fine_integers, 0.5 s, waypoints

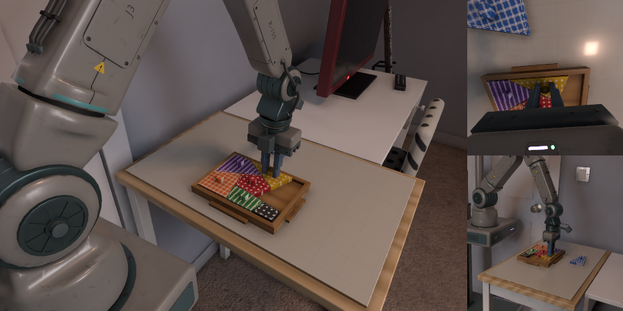R 507 -103 45, 0 0 -100, -10 -99 0, 18. Camera -45 -314 501, 71 40 -58, 49 -87 0
50723,-10275,4481,-31353,1648,-8,1827

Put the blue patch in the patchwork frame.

50726,-10260,4755,-31358,1649,-13,3127
